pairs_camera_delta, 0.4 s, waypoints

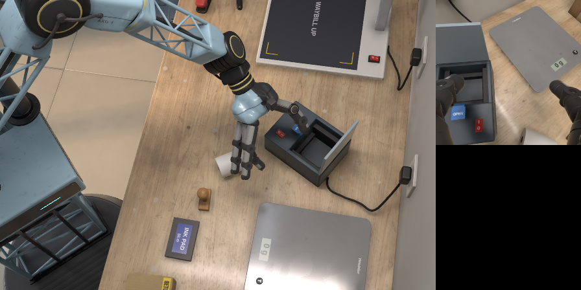R 155 -2 1506, 52 76 38, -76 62 -21, 124, tips 0 -76 176, 30 125 157, 0 71 178, -30 125 157. Camera 1582, -9 -41 -91

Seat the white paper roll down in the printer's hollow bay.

position x=-85 y=-22 z=+47 rotation rx=+2.2 ry=+2.9 rz=+9.4 grip=-14 thumb thumb_x=+0 thumb_y=+4 thumb_z=+0 index index_x=+0 index_y=-1 index_z=+1 middle middle_x=+0 middle_y=-9 middle_z=+0 ring ring_x=+0 ring_y=+0 ring_z=+0
